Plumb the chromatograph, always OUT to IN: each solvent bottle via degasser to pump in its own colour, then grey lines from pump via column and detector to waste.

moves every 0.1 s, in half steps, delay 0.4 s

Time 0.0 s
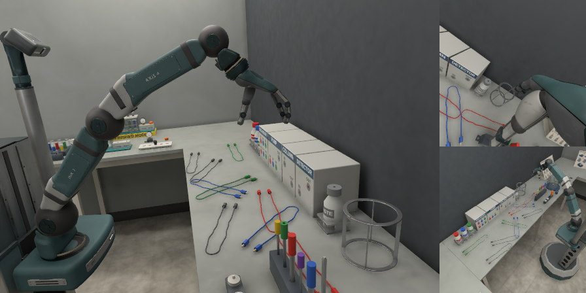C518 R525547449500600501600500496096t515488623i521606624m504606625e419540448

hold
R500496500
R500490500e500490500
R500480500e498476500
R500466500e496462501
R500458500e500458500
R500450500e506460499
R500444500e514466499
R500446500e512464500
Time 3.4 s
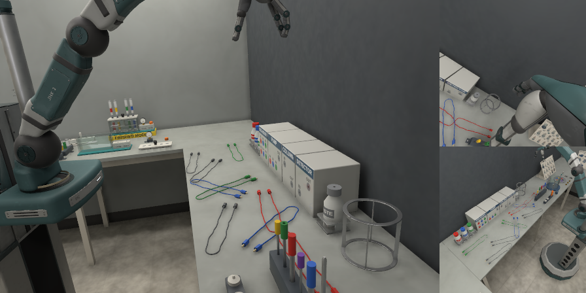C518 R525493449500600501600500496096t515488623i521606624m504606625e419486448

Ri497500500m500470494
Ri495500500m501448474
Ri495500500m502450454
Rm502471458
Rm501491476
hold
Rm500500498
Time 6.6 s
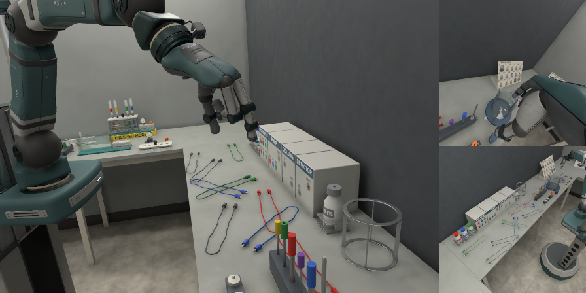C518 R499531357523597510558495418048t515504624i515590626m506544574e397478427

R411542437503528493500
R408542442503528493500
R404542447503528493500
R403540449503528493500
R402540453501526494500
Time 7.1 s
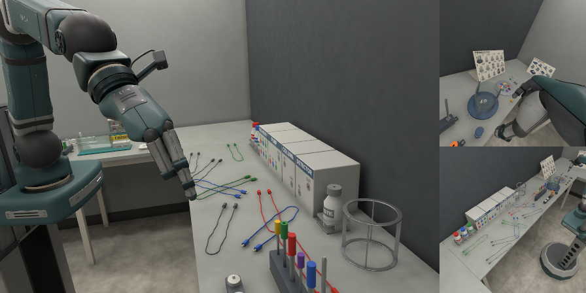C518 R479543339532595507536495407048t515504624i515590626m506544574e391476425

R399542460501526494500
R396542467500528492500
R393540473502528491500
R392540480502528491500
R391540486500528492500
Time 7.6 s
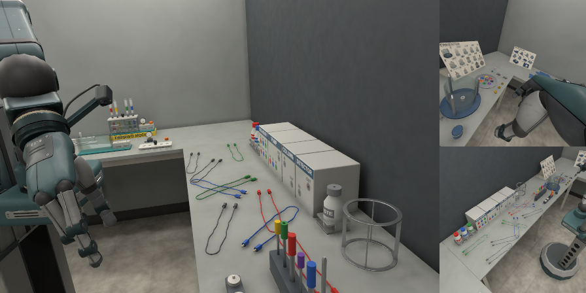C518 R455553327539592500512495401048t515504624i515590626m506544574e384475425

R390540490500528492500
R391538494501528494500
R390538500500528492500
R390538509500530492500
R391538517500530492500
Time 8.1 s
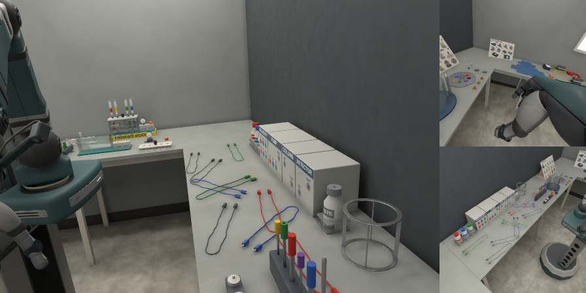C518 R429564322545589490486496401048t515504624i515590626m506544574e378473426

R393536524499530492500
R395534528499530492500
R398534530499530492500
R413528525499526494500
R434520517499518496500
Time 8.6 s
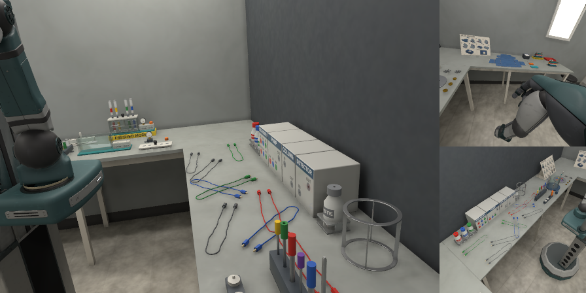C518 R402573325548585478460498408048t515504624i515590626m506544574e373472429

R461512509500510498500
R482506503
R494502501500502500500
hold
hold
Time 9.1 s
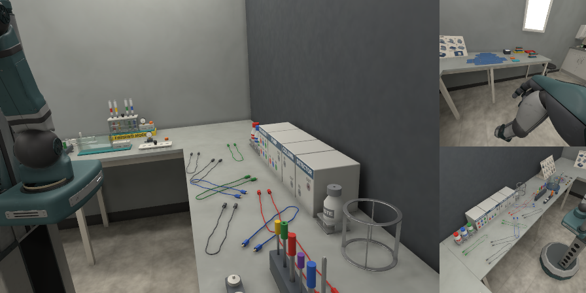C518 R383579330547582467443500418048t515504624i515590626m506544574e370472431

B500500502
B501500507
B503500513
B504500520
R502500500 B505500526
B506500533
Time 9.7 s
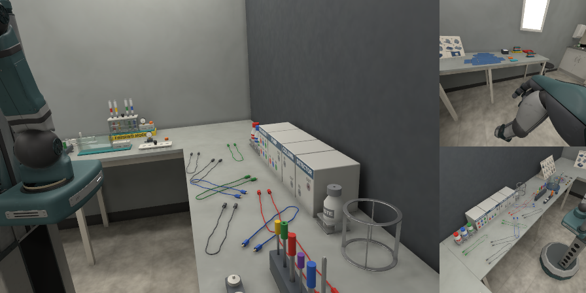C518 R383580330547582467443500418048t515504624i515590626m506544574e370472431

B507500539
B508500544
R502500502 B509500549
B510501555
B511501560
